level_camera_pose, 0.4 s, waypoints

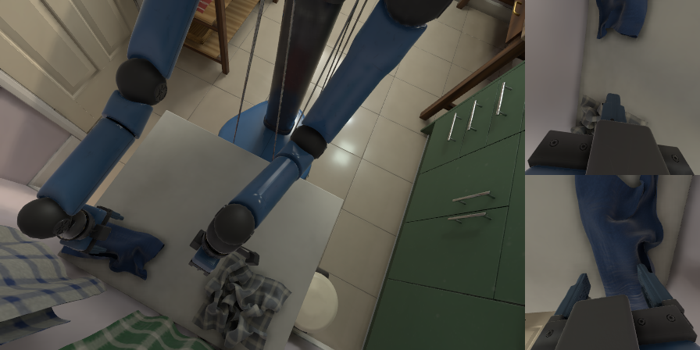R -363 700 43, 0 100 -5, -32 -5 -95, 80. L -105 646 -33, -40 85 -35, 39 50 77, 0. Base. Camera 1521, 8 95 30, 100 -8 0
R409675261500600495468495405080 L474661242460585465539550577000 B500500500

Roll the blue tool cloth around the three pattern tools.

R409677261
